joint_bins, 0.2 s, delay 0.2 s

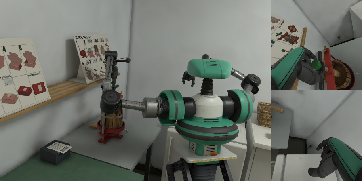R joints 122 52 -83 110 92 -80 38, 479 -122 367, -1 -1 -100, 92 39 -1, 41, tips 15 8 124, 15 85 125, 7 44 74, -10 40 66, -22 39 60. L joints -37 93 79 99 101 -87 -2, 443 426 382, 2 0 -100, -96 29 -2, 29, tips 15 -20 125, 14 -84 126, 6 -44 74, -10 -40 66, -22 -39 59. Torso joints 255. Base. Camera -1013 699 775, 92 -27 -28, -26 -96 7

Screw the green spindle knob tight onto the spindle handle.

127 130 128 127 128 129 126 108 128 128 128 128 128 128 128 128 128 128 128 128 128 128 128 116 147 129 119 128 141 135 54 128 128 128 128 129 128 128 128 128 128 128 128 128 128 128 128 128 128 128
